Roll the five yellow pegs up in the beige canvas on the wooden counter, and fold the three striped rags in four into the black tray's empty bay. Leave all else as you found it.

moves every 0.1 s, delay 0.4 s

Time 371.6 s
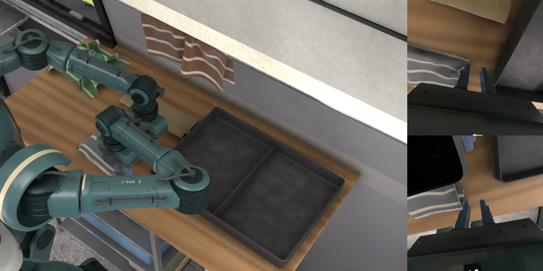C551 R449814473505600500579496439023e496751417 L464814494500600494580497440023e394743519

R500500500 L499499501
R498498502 L493496506500499500500
R496496504501500500503 L487492513501497500503
R494495505e500494507 L483489517501496501500
R493495505501500501504e499494508 L481488518501496501504
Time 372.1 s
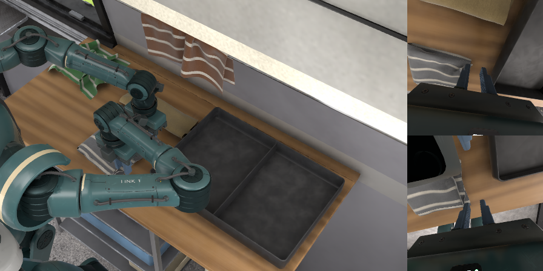C551 R449810472505600500579496439023e496750417 L464810495500600494580497440023e393741520

R492495506e499499509 L479488520501495501500
R492495507500500501506e499500510 L477488521501494501500
R491495508500500501500 L475488521501494501500e478486520
R491496508501500501500 L474488521501494501500e477486519
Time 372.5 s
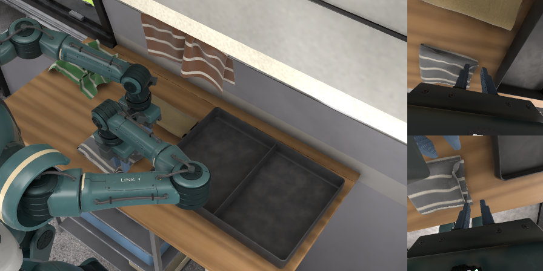C551 R447809474505600501579496439023e496748419 L459807500499600495582498443026e389739526

R490498509 L473489522501492501500e475489519
R489499510501500501503 L473490522501490501504e473489518
R488499512 L472491521501488501500e471489517
R488500513 L470491520501486500500e468490517
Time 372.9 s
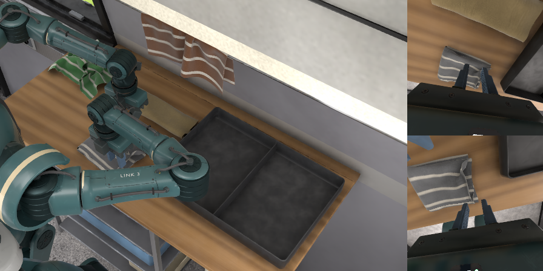C551 R444807476504600502579498439029e495748423 L450802508499600496586499449028e380733535

R488500514499500500500 L469492520500485500500e467492516
R488500516499500500504 L469492520500485500500e468491513
R489500517 L468492519501485500500
R489500517500500501500 L469493518501484500503
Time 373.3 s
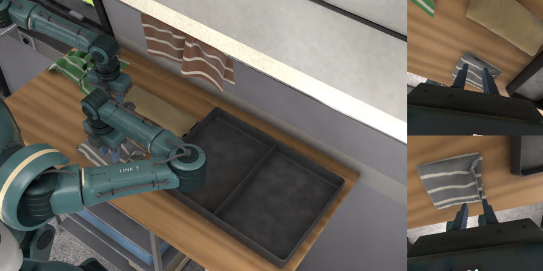C551 R439806481503600503579500439032e493748430 L437797518499600498593501463032e368728543

R489500517 L469494518501484500500
R490500516500500500504 L470496518501484500500
R491500514 L471498517500484501500e471494504
R492501513499500500500 L473499516500484501500e471495503
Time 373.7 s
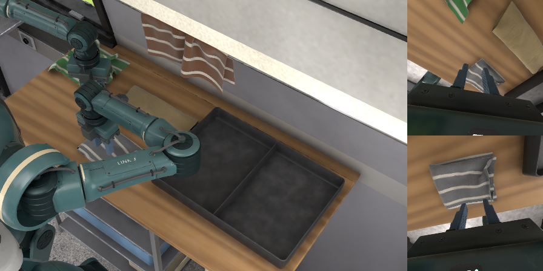C551 R434806487503600502579499439036e490748439 L425794526500600498598500482032e353724550

R494501512 L474499515500485500500
R494502512499500499500 L475500514500485500503
R494502511499500498500 L476500513500485500500
R495503510499500498503 L477500513500485500500
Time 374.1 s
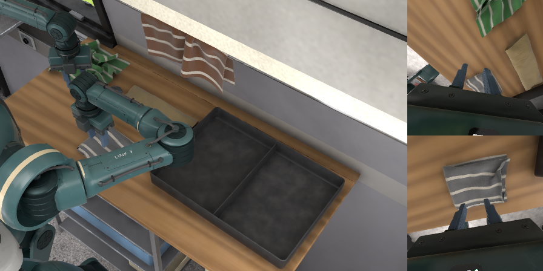C551 R429806495502600501579499439040e486749447 L410792535500600500600500510035e339722553

R496503510499500499500 L478500512500485501500
R496504509498500499500 L479500512500486501500
R496504508 L481500511500487500500e480499497
R496504508499499499500 L482500510500487500500
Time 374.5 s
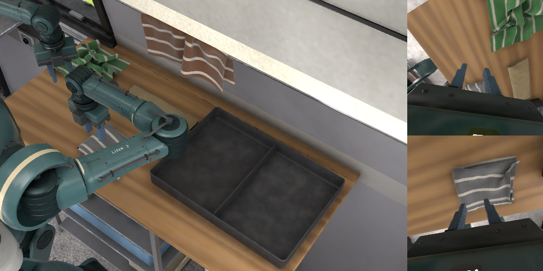C551 R427806500503600500579497439040e483749453 L400792540500600500595500530038e326722554

R497504507 L484500508500488500500
R498504506499500499500 L485500508500489500500
R499503506 L486500507500490500500
R499503505499500499500 L488500506500491500500
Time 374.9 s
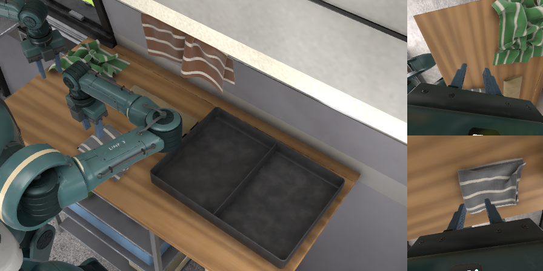C551 R425808504505600497579494439043e479750458 L391792546500600500586500550038e316723553

R499503504 L490500505500491501500
R499503504 L491500504500492501500
L495500503
L498500501
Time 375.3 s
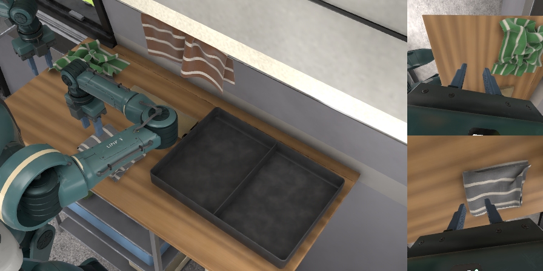C551 R424810507506600496579492440043e477751460 L383792550500600500575500566038e309724552

hold
hold
R500504501499501499497
R500509502499502498491
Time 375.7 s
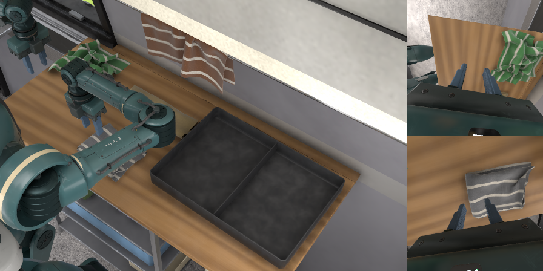C551 R423811509507600495579491440043e475751462 L379792551500600500567500574038e305725551

R501513502498503498500
R501514502498503498500
R500515502499503498500
R500515501
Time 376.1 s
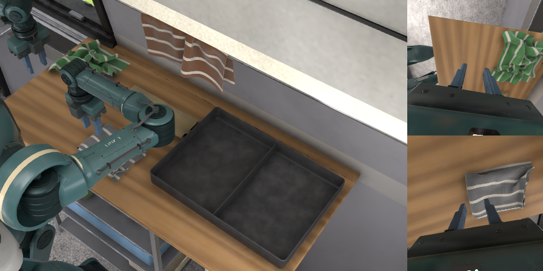C551 R423812509508600494579490439036e475751462 L379791551500600500568500574038e305725551

R500513500
R500510500e498503501
R500506500e499499501
hold
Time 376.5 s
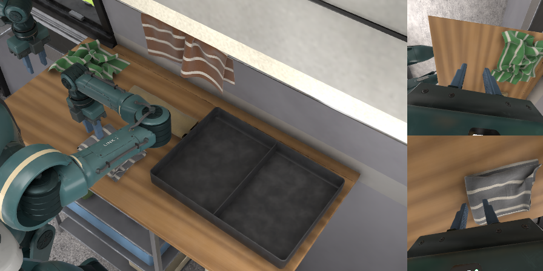C551 R424818510511599492576486436034e473754464 L379792551500600500568500574038e305725551

hold
hold
hold
R500501499
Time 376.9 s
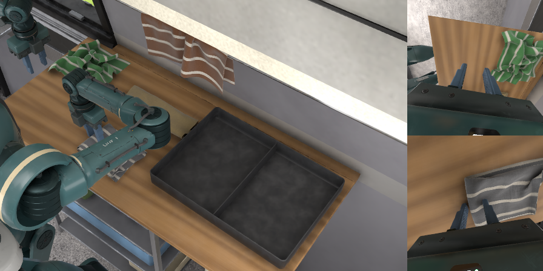C551 R424822510511599492575486436034e472756464 L379791551500600500568500574038e305725551

R500503499
R500504500
R500504500
hold
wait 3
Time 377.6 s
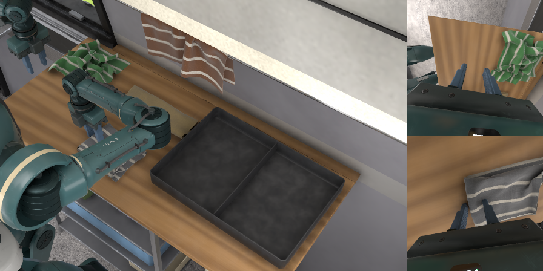C551 R424822510510599492576487436034e472756464 L379791551500600500568500574038e305725551

hold
R501503499499500499494
R501503499498500498500
R502503498497500497490
R504503497497500496500
R505503497497500496492
R505503496496500495500
R504503497496500495494
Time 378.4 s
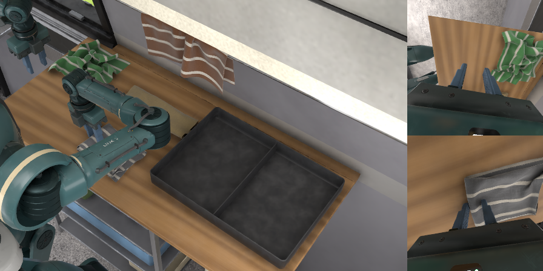C551 R423822510510599492576487436029e472756464 L379792551500600500568500574038e305725551

R504503497
R504503497499500499495
R505503496499500499500
R504503497499500499495
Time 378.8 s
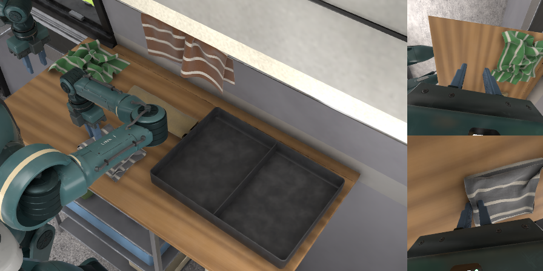C551 R424822509515598488575481437016e470755466 L379791551500600500568500574038e305725551

R504503497499500499495
hold
hold
hold
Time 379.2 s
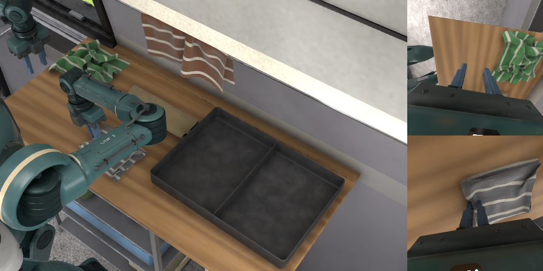C551 R425822509517598486574478437010e470755466 L379791551500600500568500574038e305725551

R504494497501500501500
R505484496502500503500
R504477497503500504500
R504475497503499504500
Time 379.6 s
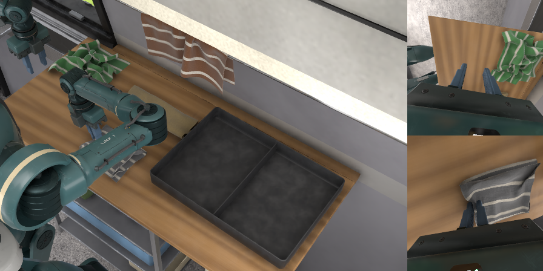C551 R425822508517597486574478437008e470755466 L379791551500600500568500574038e305725551

R506472495503498504500
R508469493503497504500
R510467492502496504500
R510466492502496504500
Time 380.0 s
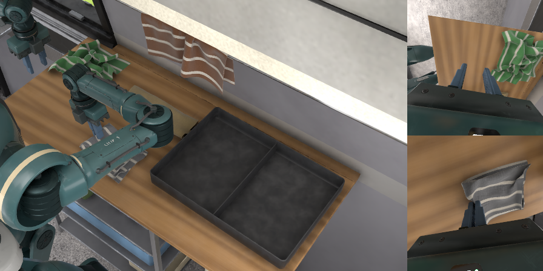C551 R427816507514598489575482436003e474753463 L379791551500600500568501574038e305725551

R511465491503495504500e515482481
R512465490503495504500
R512468490503494504500
R512471491502492504500
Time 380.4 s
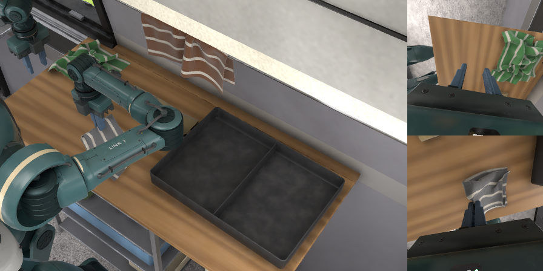C551 R430803504508599493579489439003e480747456 L379791551500600500568500574038e305725551

R513473491501489502500
R514474491500487501500
R514475492500485500500
R514477492500484500500
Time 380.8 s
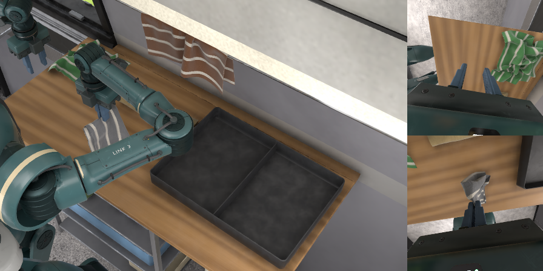C551 R435788500503600499584497446003e486740447 L379791551500600500568500574038e305725551

R514479492500484500500
R515481492499484500500e504487486
R516485492499484499500e504482483
R517490492500484499500e504489483
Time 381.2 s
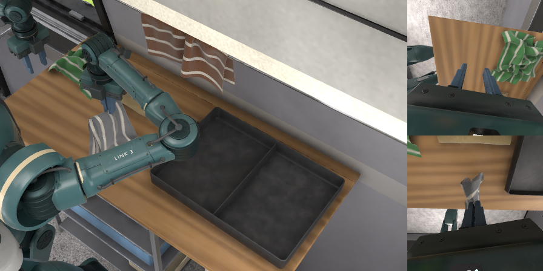C551 R442775495500600500594500466003e490736440 L379791551500600500568500574038e305725551

R517494491500484500500
R518497490500484500500
R518499490500484500500
R518499490500484500500e504499482
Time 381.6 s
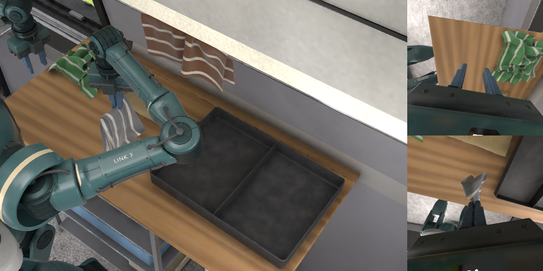C551 R447768492501600500599499487003e491730434 L379791551500600500568500574038e305725551

R519499490500484500500e503494480
R519498490500484500500e503497480
R519499490500485500500e503502482
R520499490500485499500
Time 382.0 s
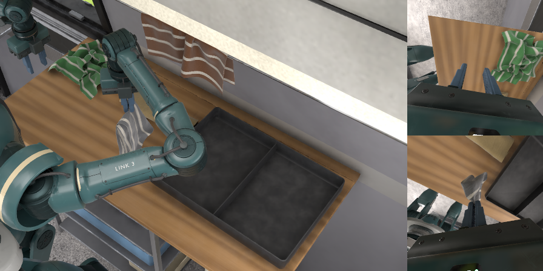C551 R456766487500600500599500514003e494731427 L379791551500600500568500574038e305725551

R521500489500485499500
R521500489500486500500
R521500489500486500500
R521500488500487500500
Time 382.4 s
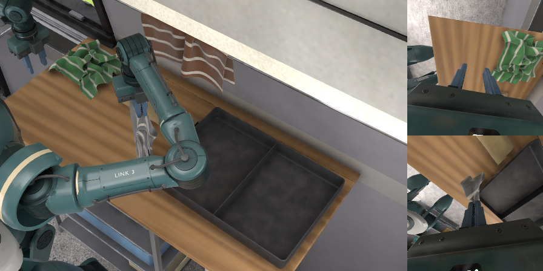C551 R464766483500600500593500537003e495730418 L379791551500600500568500574038e305725551

R522499488500488499500
R522500488499488499500
R523503487499489500500
R524506486500490500500
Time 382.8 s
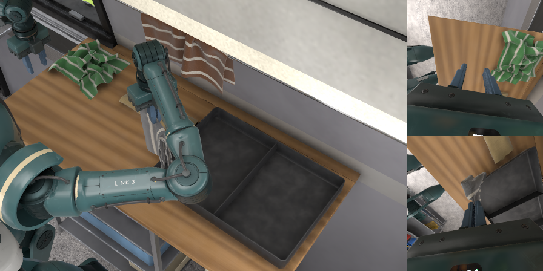C551 R474766478500600501583499556003e496733410 L379792551500600500568500574038e305725551

R524507486500491500500
R524508487500491500500
R523508487500492500500
R519507488500494499500
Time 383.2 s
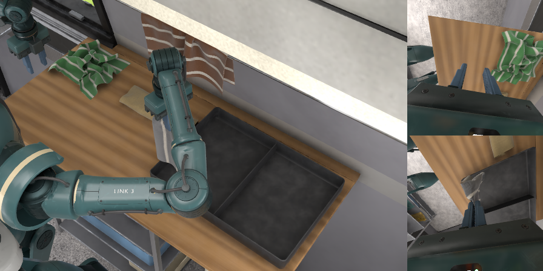C551 R484767473500600500572500569003e496735403 L379792551500600500568500574038e305725551

R512504493500496499500
hold
hold
hold
